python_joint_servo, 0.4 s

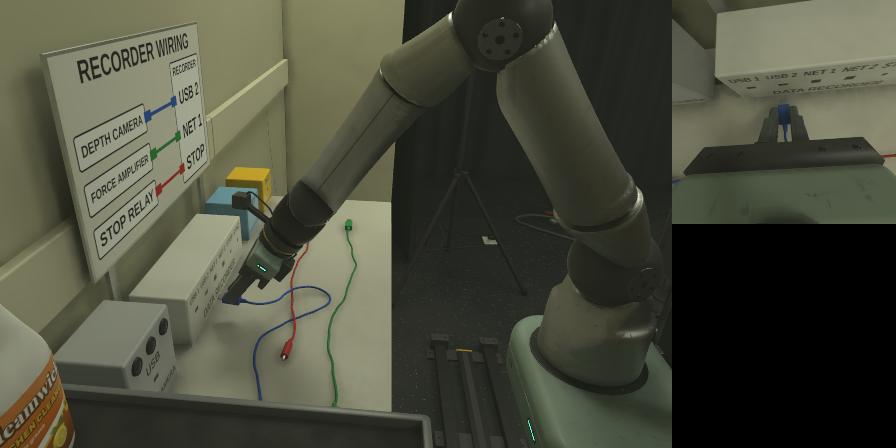R joints -21 30 -34 120 107 20 -104, 605 -57 57, 62 1 -79, 0 -100 -1, 16. Torso joints 437. Base. Camera 367 643 537, 9 -90 -44, -99 -10 2
arm.servo_j([-0.368, 0.530, -0.601, 2.100, 1.864, 0.351, -1.818])
arm.gripper.move(0.016)
torso.move(0.437)
base.move(0.000, 0.000, 0.000)

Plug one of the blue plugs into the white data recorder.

arm.servo_j([-0.298, 0.538, -0.530, 1.980, 1.332, 0.328, -1.304])
arm.gripper.move(0.000)
